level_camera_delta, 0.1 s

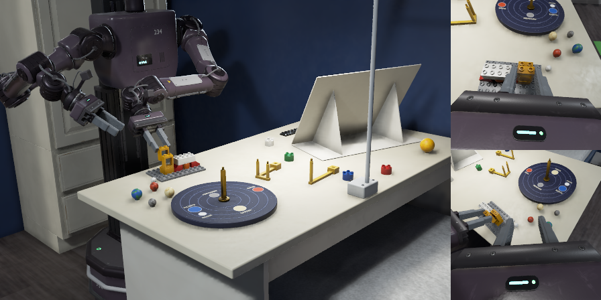R -317 423 1516, 81 58 -10, -13 0 -99, 45. L -212 520 1641, 49 58 -66, -80 0 -60, 31. Base. Camera 604, -1 31 95, 100 3 0

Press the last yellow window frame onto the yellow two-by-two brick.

R500500500 L503508496500500500469 B500500500
